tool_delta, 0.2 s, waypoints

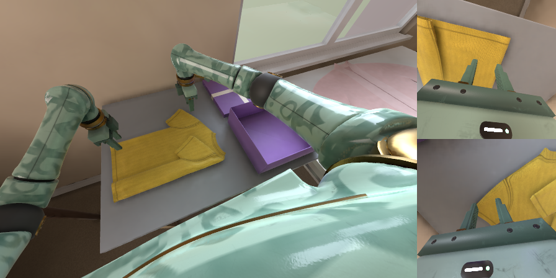R -85 458 470, -1 100 0, 37 0 -93, 40. L -349 459 274, 0 100 1, -36 -1 93, 40. Base. Head -25 58. Camera 533, 0 85 53, 100 0 0

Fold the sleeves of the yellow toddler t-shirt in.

R498480508500501500500 L498514507 B500500500
